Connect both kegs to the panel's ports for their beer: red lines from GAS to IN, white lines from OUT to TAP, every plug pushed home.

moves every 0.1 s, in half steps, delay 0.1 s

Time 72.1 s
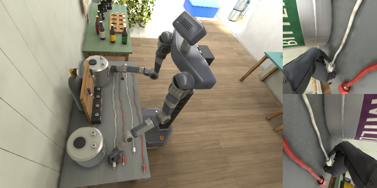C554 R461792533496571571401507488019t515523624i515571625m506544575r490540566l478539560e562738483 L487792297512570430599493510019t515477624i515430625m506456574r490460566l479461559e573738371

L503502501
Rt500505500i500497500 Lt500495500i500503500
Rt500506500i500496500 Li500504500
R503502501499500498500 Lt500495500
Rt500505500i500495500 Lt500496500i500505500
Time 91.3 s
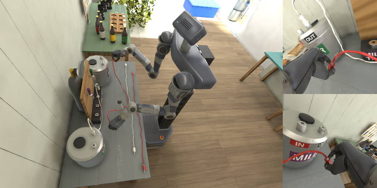C554 R465740520475597496415479548007t516531624i516560625m507545563r490543556l478542551e561738486 L477766358473596493567524571005t517467624i515437625m506455563r490457556l478458551e586738382

R488452481472518515500 L470488563523482522500
R489454479472518515500 L470486563525482521500
R489456479473516514500e485498510 L470486563526482523500
R489456479473516514500 L470486563524482524500
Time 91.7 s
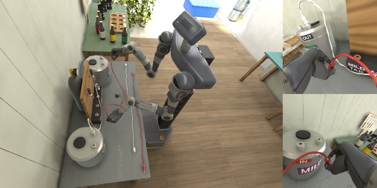C554 R461729515461590479425483564007t516531624i516560625m507545563r490543556l478542551e557738487 L468763375456589506550519584005t517466624i515437625m506455563r490457556l478458551e581739378

R488458477471516513500i502484495 L471486565523482522500e458498477
R486460473471516513500 L470486563523482522500
R485464472472516515500 L471488561525482521500t499483494
R484466470473516514500 L471488565525484521500
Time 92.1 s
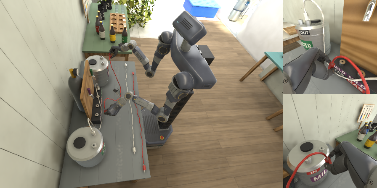C554 R457720509449579466435490576007t516531624i516560626m507545563r490543556l478542551e554737488 L461760389440579514536511593005t517466624i515437625m506455563r490457556l478458551e571738374

R485470472475514513500 L473488557522484520500
R486476473479512511500 L478488548518486517500
R489480479482510509500 L482492539514490513500
R493484483488508507500 L488494529512492510500
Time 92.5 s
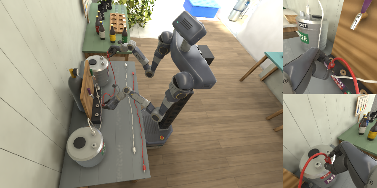C554 R453714503439568459444498583007t516531624i516560626m507545563r490543556l478542551e552737487 L455758400429569517525502597005t516467624i515437625m506455563r490457556l478458551e561736374

R497490490493504504500 L493496517508494507500
hold
L502498499
hold
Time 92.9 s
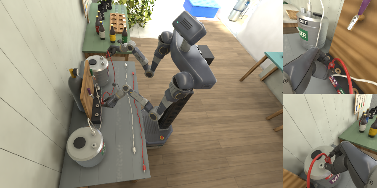C554 R452713502437566458445500584007t516531624i516560626m507545563r490543556l478542551e552737487 L453757403427566517522500597005t516467624i515437625m506455563r490457556l478458551e559736375

hold
hold
hold
L503500496
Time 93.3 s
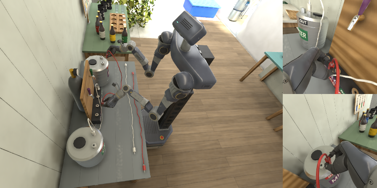C554 R452713502437566458445500584007t516531624i516561626m507545563r490543556l478542551e552737487 L454757403427566517523500597005t516467624i515437625m506455563r490457556l478458551e559736375

hold
hold
hold
hold
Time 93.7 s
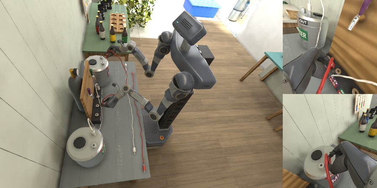C554 R452713502437566458445500584007t516531624i516561626m507545563r490543556l478542551e552737487 L454757402427566517523500597005t516467624i515437625m506455563r490457556l478458551e559736375

hold
hold
hold
hold
